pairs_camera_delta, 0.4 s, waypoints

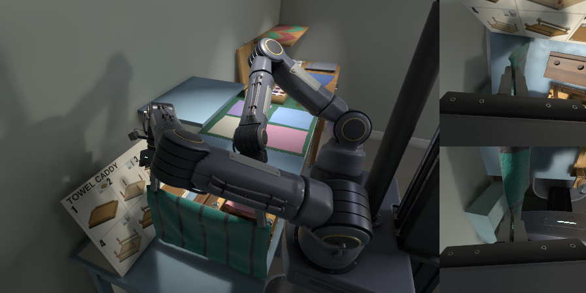R 112 198 716, 15 98 13, 38 -18 91, 3. L -199 122 835, -13 96 25, 39 -18 90, 4. Base. Camera 794, 0 -84 -54

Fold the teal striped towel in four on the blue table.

R: position x=-1 y=+2 z=-1 rotation rx=-0.2 ry=+0.0 rz=+0.0 grip=-3 | L: position x=-1 y=+3 z=-1 rotation rx=-0.2 ry=+0.1 rz=+0.1 grip=-2 | base forward=+0 left=+0 turn_left=+0.0
